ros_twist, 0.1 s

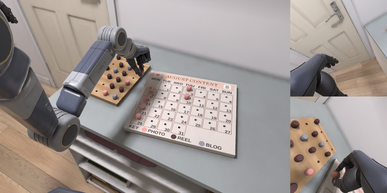R 554 -305 842, -1 -29 -96, 100 -3 0, 5, tips 15 31 124, 16 59 126, 7 44 63, -10 42 57, -21 41 52. L 514 208 1006, 0 0 -100, -100 0 0, 96, tips 15 12 123, 21 -106 124, 4 -106 125, -13 -107 122, -28 -104 102. Base. Camera -80 -486 1353, 69 18 -70, 23 -97 -3

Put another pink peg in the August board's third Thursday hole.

right_twist: {linear: {x: -0.107, y: -0.184, z: 0.003}, angular: {x: 0.00, y: 0.00, z: 0.17}}
right_gripper: {position: 0.000}
right_thumb: {thumb_x: 0.000, thumb_y: 0.000, thumb_z: 0.000}
right_index: {index_x: 0.000, index_y: 0.000, index_z: 0.000}
right_middle: {middle_x: 0.000, middle_y: 0.000, middle_z: 0.000}
right_ring: {ring_x: -0.009, ring_y: 0.007, ring_z: -0.005}
right_little: {little_x: 0.000, little_y: 0.000, little_z: 0.000}
left_twist: {linear: {x: -0.002, y: -0.003, z: 0.002}, angular: {x: 0.00, y: 0.00, z: 0.00}}
left_gripper: {position: 0.096}
left_thumb: {thumb_x: 0.000, thumb_y: 0.000, thumb_z: 0.000}
left_index: {index_x: 0.000, index_y: 0.000, index_z: 0.000}
left_middle: {middle_x: 0.000, middle_y: 0.000, middle_z: 0.000}
left_ring: {ring_x: 0.000, ring_y: 0.000, ring_z: 0.000}
left_little: {little_x: 0.000, little_y: 0.000, little_z: 0.000}
cmd_vel: {linear: {x: 0.000, y: 0.000}, angular: {z: 0.00}}
